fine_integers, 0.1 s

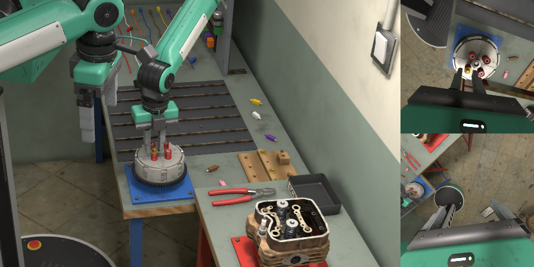R 396 -425 502, 0 0 -100, 0 -100 0, 110. L 383 14 133, 0 -1 -100, 86 51 0, 24. Base. Camera 729 -1354 1138, -14 82 -56, 98 20 5
39609,-42544,50166,-31387,1,57,11000,38310,1385,13315,15550,27238,-85,2381,0,0,0

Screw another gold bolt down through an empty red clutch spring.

39403,-42396,50222,-31411,-7,20,11000,38141,1554,14750,15555,27215,-107,2381,-8,10,-1
